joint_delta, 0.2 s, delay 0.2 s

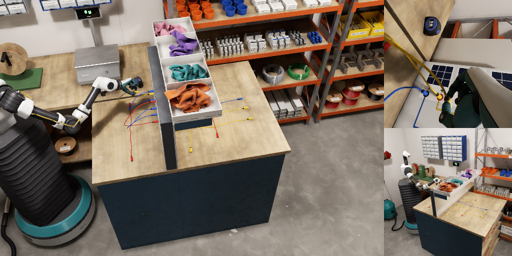R joints 30 23 89 8 -63 -45, 613 -458 175, 34 -65 -68, 88 47 -1, 2, tips 19 35 107, 18 58 108, 7 45 63, -11 43 56, -22 42 51. Torso joints 408. Base. Camera -598 -1727 1691, 55 39 -73, 55 -83 -3

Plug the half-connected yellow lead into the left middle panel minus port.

R635543294741559238498t503525481i506476481m500500500r500500500l501499501 B500500500
